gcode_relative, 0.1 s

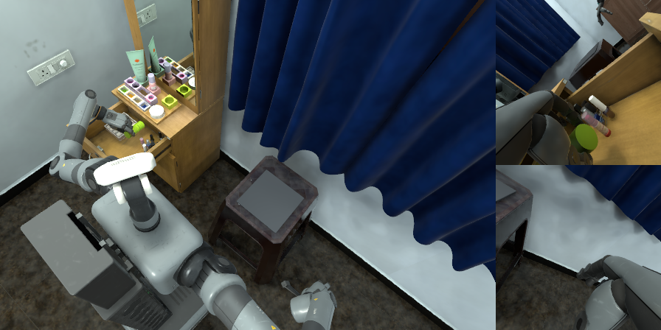R 338 -469 132, 0 0 -100, 97 -25 0, 96, tips 17 -13 122, 29 106 123, 6 107 125, -18 107 121. L 313 588 84, 31 -19 -93, -47 82 -33, 18, tips 16 -22 123, 26 -70 125, 6 -45 64, -13 -42 57. Base. Camera -47 -330 1365, 43 28 -86, 68 -72 11

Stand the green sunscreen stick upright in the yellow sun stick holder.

T2 G91 G1 X-3.4 Y-1.0 Z10.8 A-2.6 B0.7 C3.2 S3.5
